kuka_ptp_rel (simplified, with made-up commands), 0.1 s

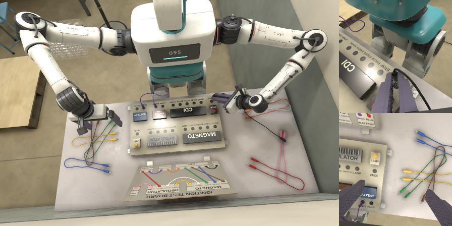R joints -17 128 23 113 -55 79 -147, 383 -333 259, 0 0 -100, 0 -100 0, 128. L joints 97 72 -121 121 129 -70 78, 221 192 90, -51 -52 -68, -72 69 1, 10. Torso joints 336. Base. Camera 653 -1 1017, -37 -6 -93, 6 99 -9

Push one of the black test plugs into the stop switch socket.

L: PTP_REL {A1 -0.62, A2 -0.25, A3 -0.14, A4 -0.36, A5 -0.25, A6 0.45, A7 -0.45}
L: GRIP(0.0)
